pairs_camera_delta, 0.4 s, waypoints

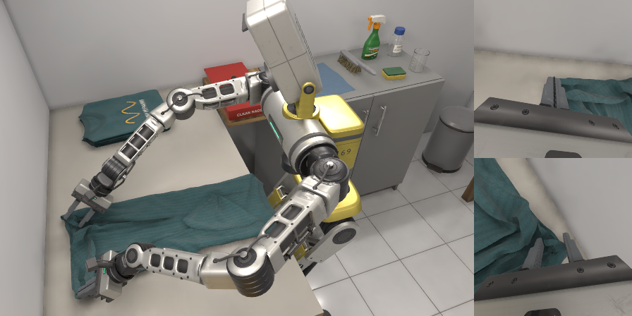R -504 190 1166, -64 75 15, -75 -57 -35, 39. L -395 345 966, -79 53 30, -16 -67 73, 2. Base. Camera 1748, -1 -73 -68

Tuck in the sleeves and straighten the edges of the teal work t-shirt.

R: position x=-3 y=+6 z=+4 rotation rx=-16.9 ry=+20.0 rz=+5.7 | L: position x=+0 y=+0 z=+0 grip=+2 | base forward=+0 left=+0 turn_left=+0.0
